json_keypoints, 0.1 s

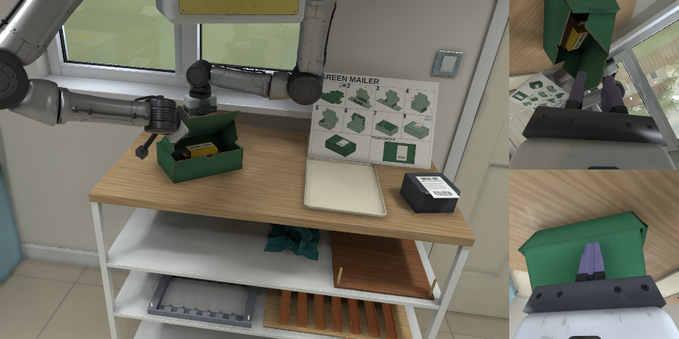R 286 -6 114, 0 0 -100, 14 -99 0, 0. L 84 114 204, 79 -34 -51, 62 49 62, 28. Base. Camera -960 308 659, 81 -34 -48, -35 -93 6
{"right": {"points": [286.4, -6.0, 233.6, 284.8, 3.7, 113.6, 287.7, -16.1, 113.6]}, "left": {"points": [-10.9, 154.5, 265.6, 98.3, 125.3, 218.8, 68.7, 101.9, 189.0]}, "base": [0.0, 0.0, 0.000]}

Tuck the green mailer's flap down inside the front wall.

{"right": {"points": [285.6, -6.6, 232.2, 284.0, 3.1, 112.2, 286.9, -16.8, 112.2]}, "left": {"points": [8.9, 151.7, 293.1, 111.0, 103.0, 246.2, 79.1, 93.3, 211.5]}}
